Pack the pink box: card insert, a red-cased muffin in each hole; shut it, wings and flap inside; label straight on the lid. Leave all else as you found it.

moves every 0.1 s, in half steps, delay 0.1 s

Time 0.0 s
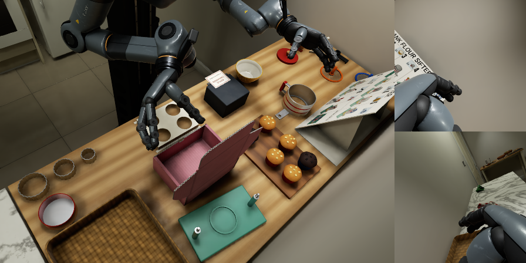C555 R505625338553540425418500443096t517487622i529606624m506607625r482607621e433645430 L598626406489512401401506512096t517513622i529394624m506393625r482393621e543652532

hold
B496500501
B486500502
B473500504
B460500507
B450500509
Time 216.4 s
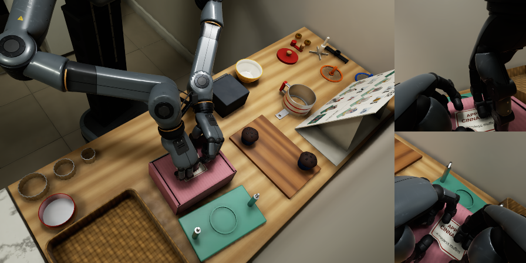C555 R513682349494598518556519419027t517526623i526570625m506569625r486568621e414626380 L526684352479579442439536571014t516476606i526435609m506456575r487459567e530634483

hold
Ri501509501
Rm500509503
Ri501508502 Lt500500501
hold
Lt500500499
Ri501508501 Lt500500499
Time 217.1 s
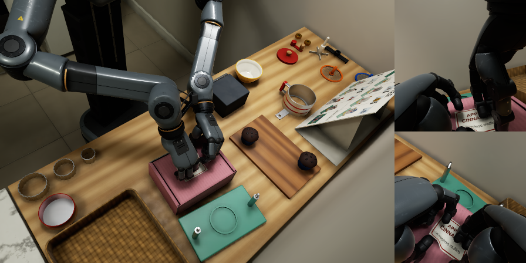C555 R513682349494598518556518419027t517526623i526570625m506569625r486568621e413626380 L526684352479579442439536571014t517476607i526435609m506456575r487459567e530634483

Ri501507501
L505506496
hold
Rm500509503 L507504497
Ri501506501 L508504498
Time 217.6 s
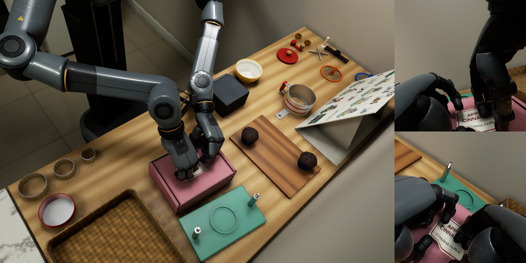C555 R513682348494598518556518419027t517526623i526569625m506568625r486568621e413626380 L526683353479579442439536571014t517476606i526435609m506456575r487459567e531634483

L510504499t500500501
Rm500509503 L507504500t500499501
L507504500
L507504500t500498500
Ri500506502 L509504501t500497500
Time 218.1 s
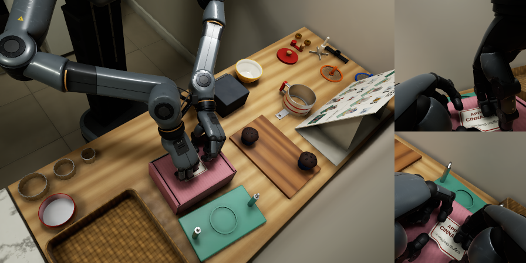C555 R513682348494598518556518419026t517526623i526569625m506568624r486568621e413626380 L527683354479579442439536571013t517475607i526435609m506456575r487459567e532634485

L510504499t500497500
L507504497
Ri500505501
hold
hold
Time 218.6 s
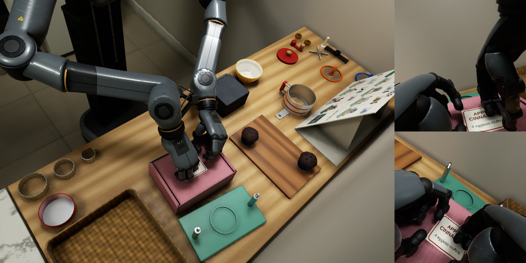C555 R513682348494598518556518419026t517526623i525568625m506568625r486568621e413626380 L528683355479579442439536571010t517472607i526435609m506456575r487459567e533634485

Rm500509503
hold
L503504495
L504504498
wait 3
R497518501e501494498 L521484511t500504500i500496500e533476515
